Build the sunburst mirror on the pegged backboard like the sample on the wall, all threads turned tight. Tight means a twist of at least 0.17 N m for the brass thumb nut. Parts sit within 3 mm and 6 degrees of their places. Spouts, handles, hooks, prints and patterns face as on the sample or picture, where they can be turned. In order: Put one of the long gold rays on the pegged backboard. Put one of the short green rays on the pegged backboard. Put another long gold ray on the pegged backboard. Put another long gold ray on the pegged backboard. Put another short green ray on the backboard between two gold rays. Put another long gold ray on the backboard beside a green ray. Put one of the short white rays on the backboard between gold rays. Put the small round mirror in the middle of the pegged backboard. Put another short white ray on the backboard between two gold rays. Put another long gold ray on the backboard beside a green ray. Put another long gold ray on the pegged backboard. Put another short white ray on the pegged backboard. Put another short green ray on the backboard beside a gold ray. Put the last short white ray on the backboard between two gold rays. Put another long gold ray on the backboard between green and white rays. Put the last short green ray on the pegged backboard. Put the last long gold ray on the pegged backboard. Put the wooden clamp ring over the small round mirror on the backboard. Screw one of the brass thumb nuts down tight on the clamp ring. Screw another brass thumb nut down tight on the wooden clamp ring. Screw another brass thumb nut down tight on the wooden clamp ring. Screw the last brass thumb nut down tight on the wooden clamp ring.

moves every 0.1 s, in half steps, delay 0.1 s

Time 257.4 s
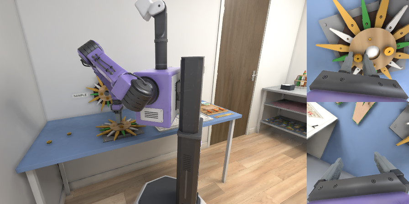C517 R455597544500600500463500407094e534532571 L439605479500600500516500401032e436492418

L498500500500454500486
L498500498500528500500
L500500500500588500500e462524477
L500500500500626500500
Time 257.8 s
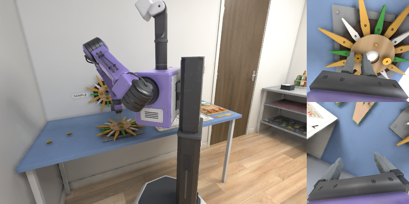C517 R455597544500600500463500407094e534532571 L439605479499600500512500401024e437492418

L500500500500642500500e443546464
L500500500500646500492
L500500500500646500500e447554463
L500500500500646500500
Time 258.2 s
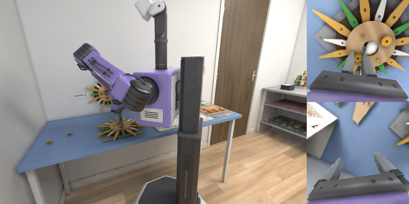C517 R455597544500600500463500407094e534532571 L439605479499600500444500417024e428499413

L500500500500644500500e456558469
L500500500500646500500
L500500500500646500500e465556473
L500500500500646500500
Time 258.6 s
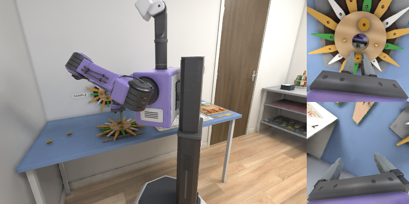C517 R455597544500600500463500407094e534532571 L439605479499600500401500483024e421508408

L500500500500644500500e473556475
L500500500500644500500
L500498500500646500500e478556479
L500498500500646500500
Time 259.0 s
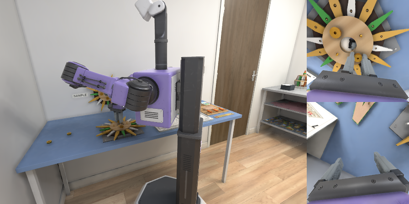C517 R455597544500600500463500407094e534532571 L439605479500600500420500560024e417517405

L500498500500646500500e484554482
L500498500500646500500
L500498500500646500500e489552485
L500498500500648500500
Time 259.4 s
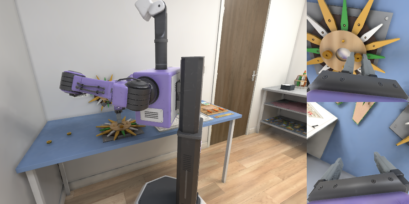C517 R455597544500600500463500407094e534532571 L439605479500600500488500599024e415525402

L500498498500648500500e492552488
L500498498500648500500
L500498498500642500500
L500498498500604500500e499532496
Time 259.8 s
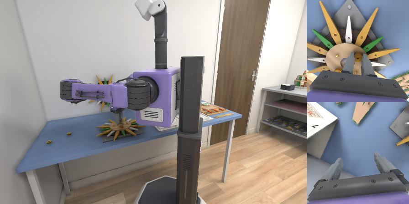C517 R455597544500600500463500407094e534531571 L439605479500600500563500578024e414532401

L500498498500562500500
hold
hold
hold
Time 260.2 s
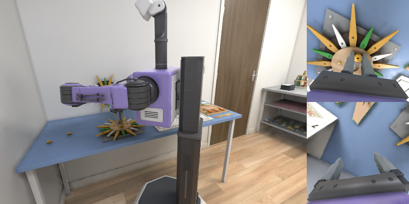C517 R455597544500600500463500407094e534532571 L439605479500600500580500561024e414535400

hold
L500498498500506500510
L500498498500504500508
hold
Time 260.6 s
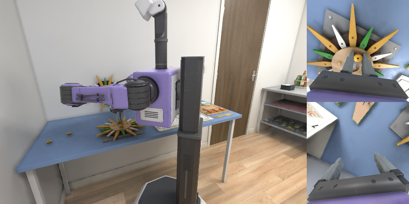C517 R455597544500600500463500407094e534532571 L439605479500600500581500559032e414535400

hold
L500492500
L498476500
L483466494500494500500
L460468485500482498500
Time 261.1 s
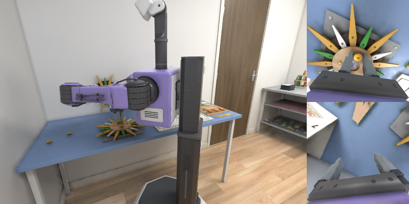C517 R455597544500600500463500407094e534532571 L438603479500600500581500559032e414533400

L436478477500470500500
L422490472500458498500e493488457
L416496471500454500500e494494455
L416498471500450500500e495500460
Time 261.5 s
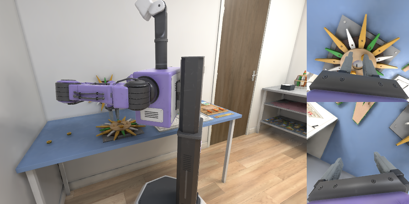C517 R455597544500600500463500407094e534532571 L427599475501600500568499574032e413531393

L418498471500450500504
L418500471500450500500
L418502471500450500500
L416500471500452500500
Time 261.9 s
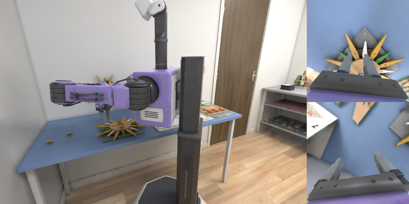C517 R455597544500600500463500407094e534532571 L414599470501600501544499590036e412530387

L416500471498452500500
L416500471500452500500e500496482
L416500471500450502500e500500482
L416500471500450502500e500504482
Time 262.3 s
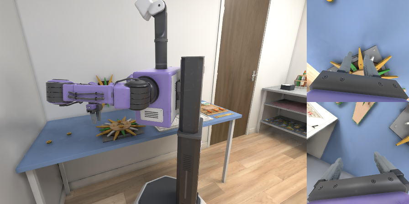C517 R455597544500600500463500407094e534532571 L402599466501600500522499598036e412529384

L416498471500450502500
L418500471500450500500
L419500469500450500500
L416500471500452500500
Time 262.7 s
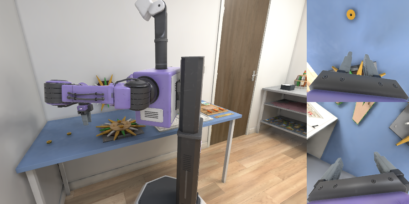C517 R455597544500600500463500407094e534532571 L389599462500600500494500600036e412529382

L416498471500452500500
L416500471500452500500
L418502471500450500500e499508512
L420508471500450502500e499516514
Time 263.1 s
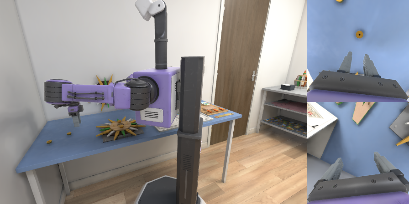C517 R455597544500600500463500407094e534532571 L375599457501600501467500594036e412529383

L436520477500458502500e498518518
L458530484500472502500
L481532494
L494524499
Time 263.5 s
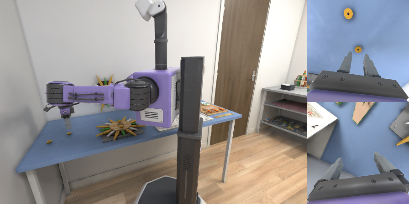C517 R455597544500600500463500407094e534532571 L365602453500600500447500585036e412532386

L498512500
L500504500500500500500
L500502500
hold
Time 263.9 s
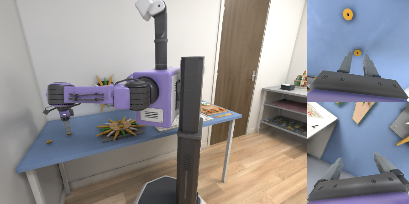C517 R455597544500600500463500407094e534532571 L365605453500600500446500584036e412532386

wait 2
L500510498
L501520496
L501532496
L498536498
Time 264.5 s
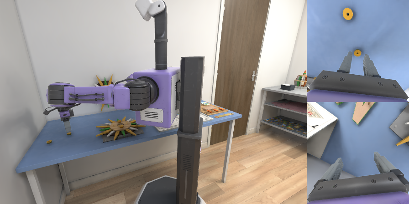C517 R455597544500600500463500407094e534532571 L365607453500600500446500584036e412533386

L500534500
L500526500
hold
L500508498
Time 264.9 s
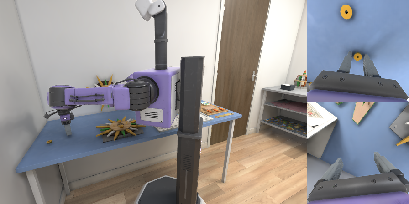C517 R455597544500600500463500407094e534532571 L365612453500600500446500584036e412535387

hold
hold
L500500500
L500500500500502500464
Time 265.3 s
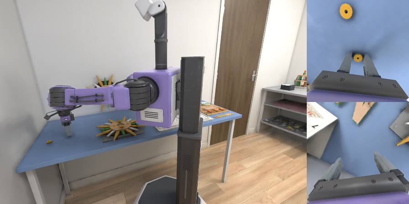C517 R455597544500600500463500407094e534532571 L365613453500600500446500584036e412536387

hold
hold
hold
L500490500
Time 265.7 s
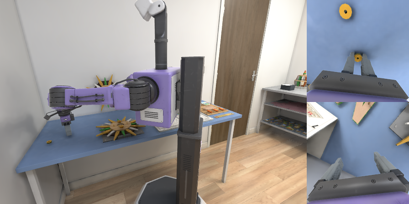C517 R455597544500600500463500407094e534532571 L365613453500600500447500585023e412536387

L500474500
L500458500e500482492
L500448500e500480490
L500454500e499486494
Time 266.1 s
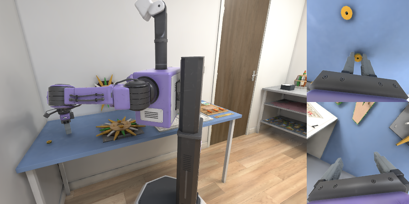C517 R455597544500600500463500407094e534532571 L365608453500600500447500585023e412533386

L500470500
hold
hold
L500498500
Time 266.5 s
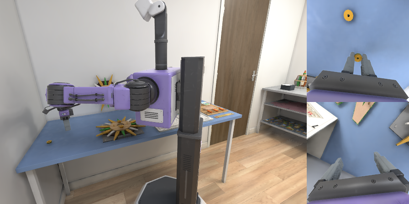C517 R455597544500600500463500407094e534532571 L365604453500600500447500585023e412532385

hold
L502496500500498500500
L504484501500494500500
L512472503500488500500
L541470509500478500500
L578478518500468500500
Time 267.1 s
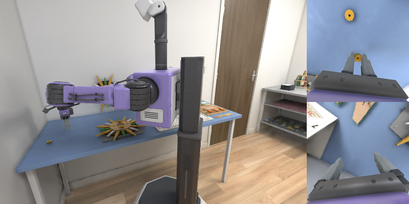C517 R455597544500600500463500407094e534532571 L366601453500600500444500583023e412530384

L611490526500460500500e504462472
L627496527500456500500e503468478
L635500529500454498500
L636500531500454498500
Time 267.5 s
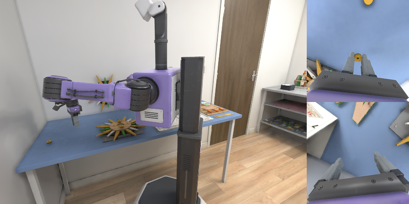C517 R455597544500600500463500407094e534532571 L382599457499600501427499569023e413524380

L638500532500454498500
L638500532498454498500e507462522
L636500531498454498500e508464528
L636500531498454498500e509466539
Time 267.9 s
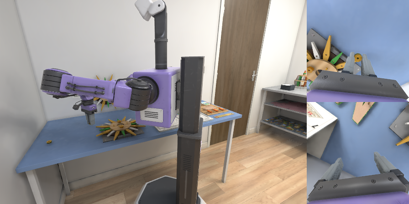C517 R455597544500600500463500407094e534532571 L404599462499600500412499548023e414518383

L636500531500454498500e513460550
L636500531500454498500e516460557
L636500531500452498500e520458564
L634498531500454498500e523460569
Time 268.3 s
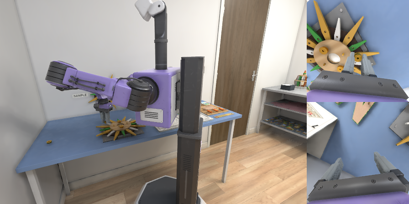C517 R455597544500600500463500407094e534532571 L429599468499600500402499521023e416511392

L631500530500454500500e528462574
L623500526500458500500
L596506520500470500500
L563512512
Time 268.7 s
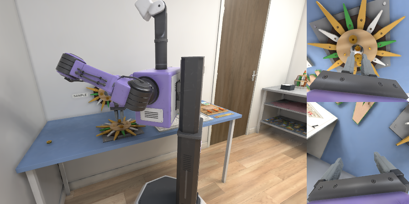C517 R455597544500600500463500407094e534532571 L449599472499600500400499497023e421505404

L531512507500494498500
L512508503
L504504501
hold
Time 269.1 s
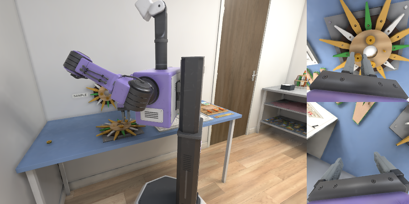C517 R455597544500600500463500407094e534532571 L453601473500600500400500494023e422505407

hold
hold
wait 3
L500502500
L500506500500502500500
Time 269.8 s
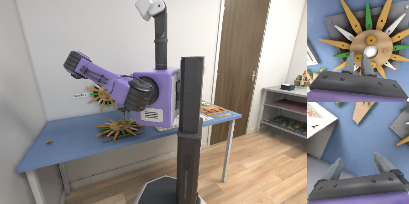C517 R455597544500600500463500407094e534532571 L453601473500600500400500494023e422505407

L500508500
L500510500
L500510500
L500510500
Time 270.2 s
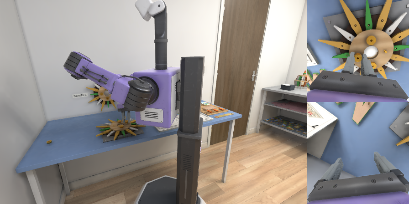C517 R455597544500600500463500407094e534532571 L453603473500600500400500495023e422506407

hold
L500504500
hold
hold
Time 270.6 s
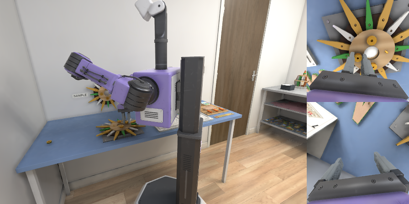C517 R455597544500600500463500407094e534532571 L453604473500600500400500495023e422506408

L500502500
L500506500500508500507
L500506500500544500500e487526493
L500504498500588500500
L500504498500622500500e473554482
